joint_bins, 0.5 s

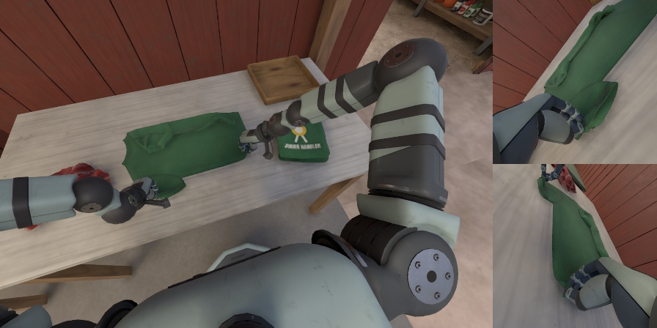R joints 117 33 25 108 3 2 -72, 497 -150 819, -1 0 -100, 66 75 0, 1, tips 13 35 102, 17 48 104, 3 49 104, -11 48 103. L joints 115 42 41 135 47 44 -11, 419 197 829, 0 0 -100, -100 0 0, 0, tips 13 -37 102, 18 -48 105, 3 -47 104, -10 -45 102. Torso joints 698. Base. Head -18 60. Camera 119 -20 1414, 47 -15 -87, -31 -95 0

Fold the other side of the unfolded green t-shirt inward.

138 127 131 136 141 141 154 0 128 129 128 128 127 128 128 127 128 128 127 128 152 129 133 129 140 103 136 0 128 128 128 128 128 128 128 129 128 128 129 128 128 128 128 128 128 128
